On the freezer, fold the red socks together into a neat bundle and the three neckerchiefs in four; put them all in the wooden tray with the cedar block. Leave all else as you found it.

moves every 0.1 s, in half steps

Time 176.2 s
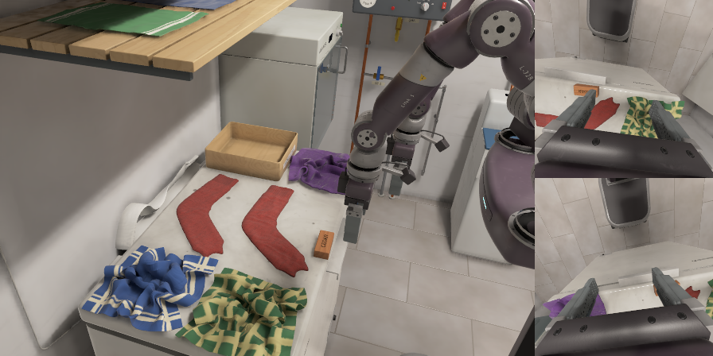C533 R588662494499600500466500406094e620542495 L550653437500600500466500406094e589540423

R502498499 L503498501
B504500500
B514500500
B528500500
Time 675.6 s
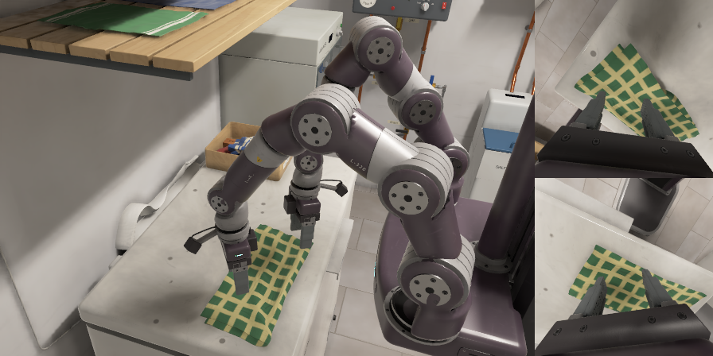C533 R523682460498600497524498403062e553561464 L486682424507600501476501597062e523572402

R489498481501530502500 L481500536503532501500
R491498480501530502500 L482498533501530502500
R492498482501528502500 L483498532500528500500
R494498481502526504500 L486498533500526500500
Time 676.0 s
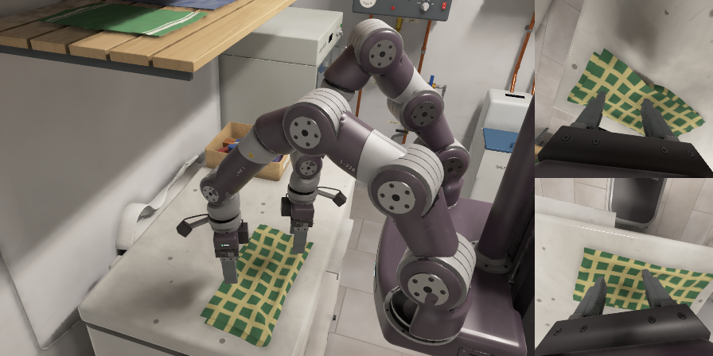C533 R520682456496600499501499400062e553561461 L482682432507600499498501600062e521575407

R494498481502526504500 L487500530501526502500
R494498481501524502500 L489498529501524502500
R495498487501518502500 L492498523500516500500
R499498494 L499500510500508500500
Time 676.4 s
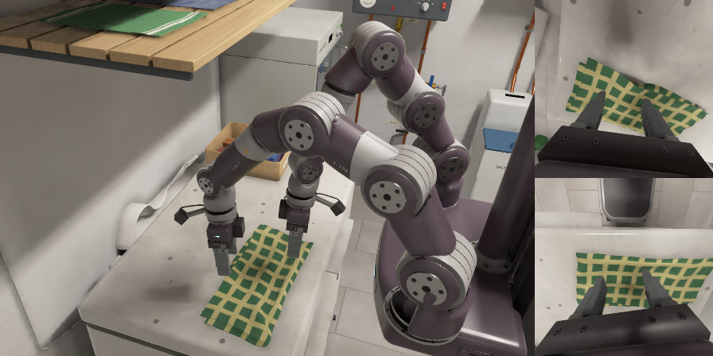C533 R519681453495600501486500401062e553562458 L479682438507600498513501599062e519579411

L501498502
hold
hold
R502500499
Re498502501 Le491492505
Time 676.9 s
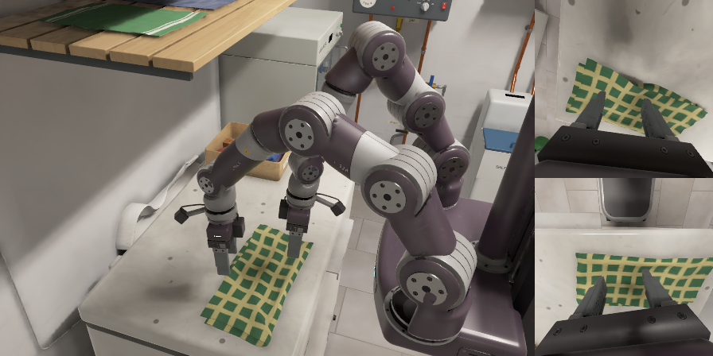C533 R519682452494600501486500401062e552562458 L479682438507600498514501599062e520578411

hold
Re500502500 Le491492505
hold
hold
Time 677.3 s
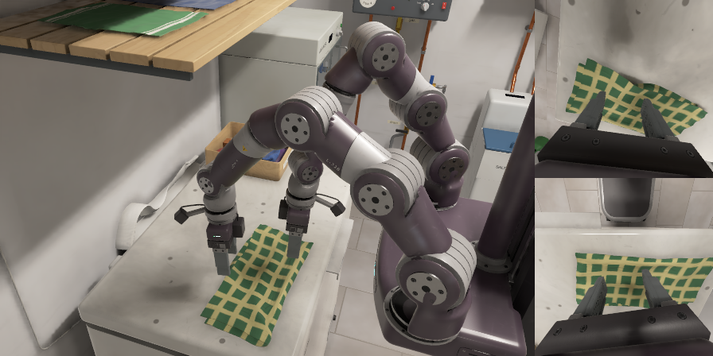C533 R519682452495600501486500401062e553562458 L479682438507600498514501599062e518576412

hold
R498500492501504502500 L506502511500504500500
R494502485501510506500 L510506522502508499500
R492506482502512508500 L512510525502512499500
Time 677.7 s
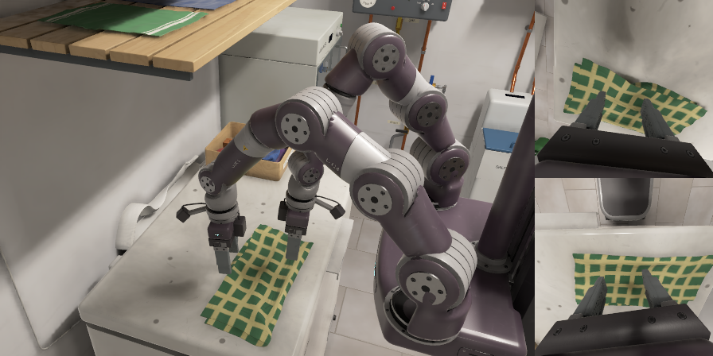C533 R518682451493600501482500402062e552562457 L480683440507600499517500599062e518577413

R493508479502512508500 L515512526500514500500
R492514477503512510500 L515516526501514502500
R490518478503514510500 L514520525501514502500
R489522476501516511500 L514522522502514499500
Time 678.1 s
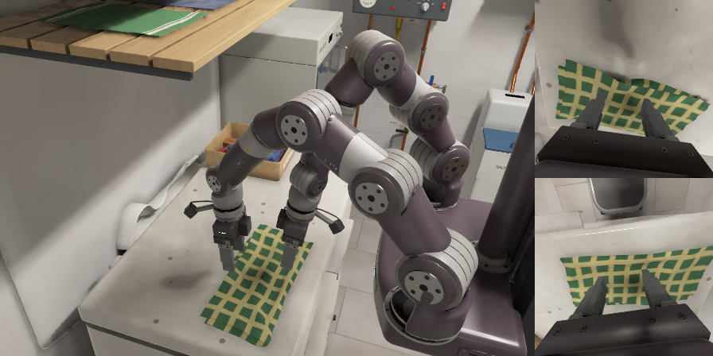C533 R516685447487599504474501403062e551565452 L482686445507600498526500597062e519580417

R489524476501514511500e499528478 L514524522502514499500e496510509
R489526476502514508500 L515528519500512500500
R490530478501512506500 L516532516500508500500
R491536480501510506500 L511534512501506502500
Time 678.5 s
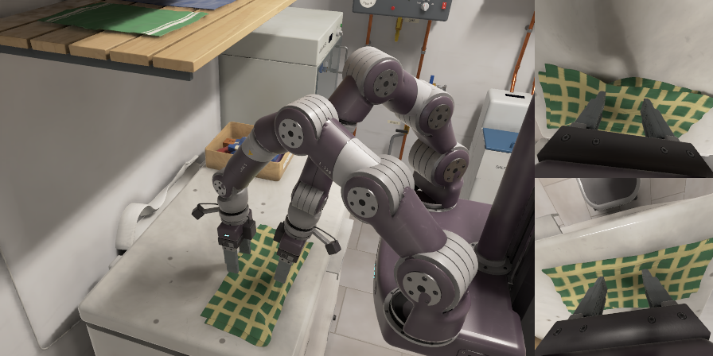C533 R512692441481598508463500407062e550571447 L486693450507600498536500593062e518584422

R493538483500508504500 L508534507501506502500
R497536490 L505532504
R501534497500502500500 L503526501
R502520499 L502514499500500500500
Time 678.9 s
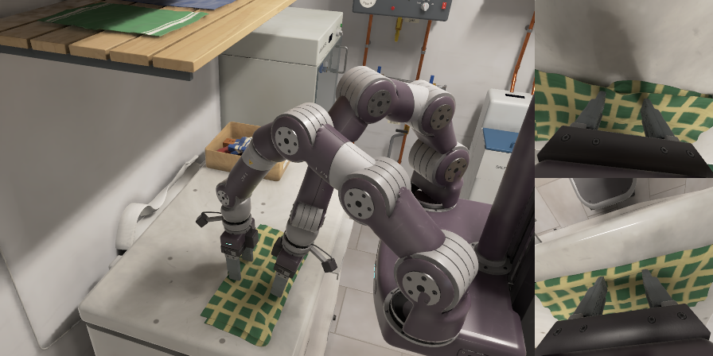C533 R511700439480598509460500409062e547580444 L487700451506600498538500592062e517589424

hold
hold
hold
hold
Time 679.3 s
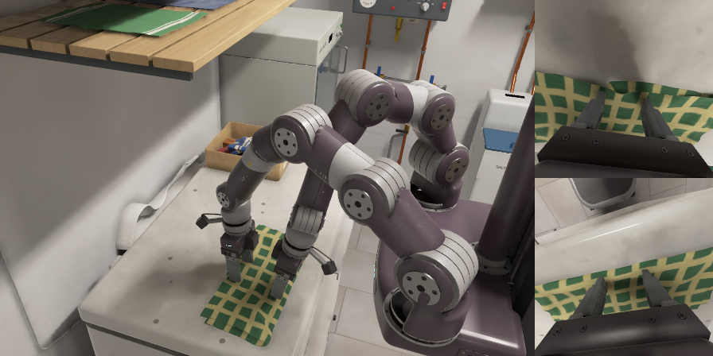C533 R511701438480598509459500409062e547580444 L487701451506600498539500592062e517590424

hold
R501500502 L503500501
R501502502 L503504501
R500504500 L502506499
R500504500 L502506499
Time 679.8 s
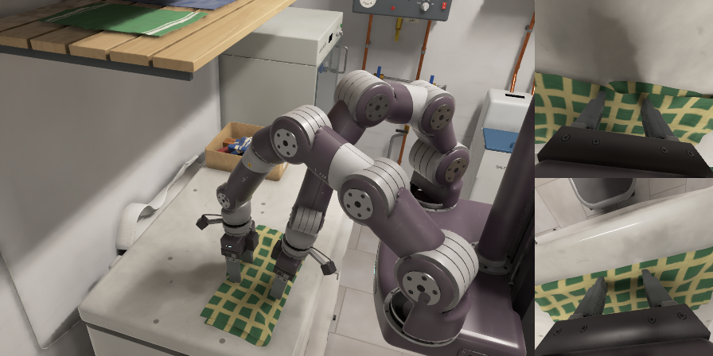C533 R511701439480598509460500409062e547581444 L487702451506600498538500592062e517590424

R503506501 L502506499
L502506499
hold
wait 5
R503504501
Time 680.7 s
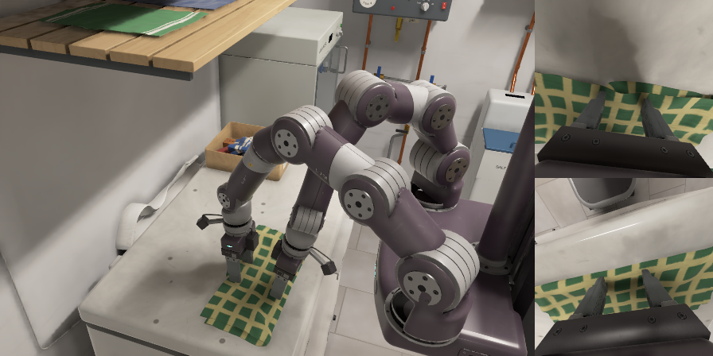C533 R511702439480598508460499409062e547581444 L487702451506600497538500592062e516590425

R503504501500500500496 L502504499502500499496
hold
hold
hold
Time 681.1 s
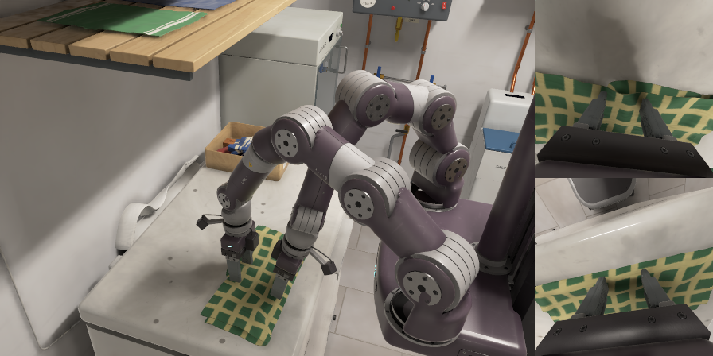C533 R511702439479598508460499408058e547581444 L487702451506600498538500592058e517590425

R501504502502500499497 L504506498501500497496
hold
R503506501500500500497
hold
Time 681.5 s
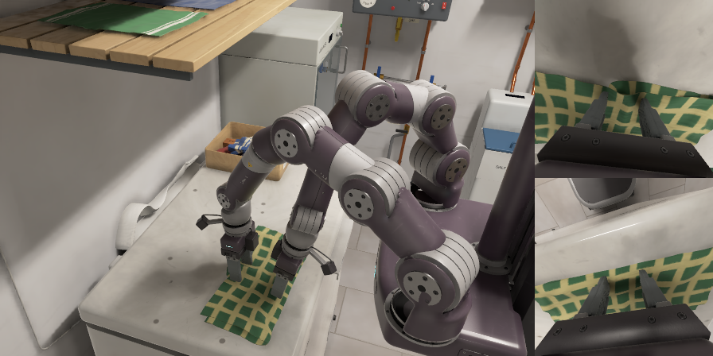C533 R511702438479598508460499408053e547581444 L486702451506600498538500592055e516590424

R501504502 L503504501502500499497
R501504502502502499497
L504506500
hold
hold
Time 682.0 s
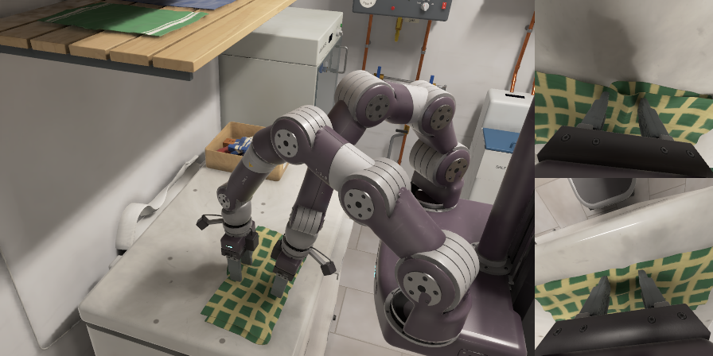C533 R511702438480598509459500409050e547581444 L487702451506600498538500592052e517590424

L502506499499502498497
L502504499501502497509
L503504501502500499500
R503506501500500500497 L503506501502500499497
